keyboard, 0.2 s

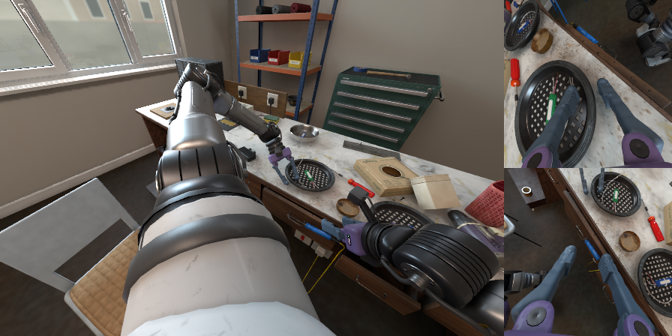R 210 371 228, -9 72 68, 99 0 14, 39. L 157 469 493, 43 68 -59, -90 26 -36, 32. Camera 495, 0 64 77, 100 0 0

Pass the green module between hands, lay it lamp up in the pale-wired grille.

L> r1 s1
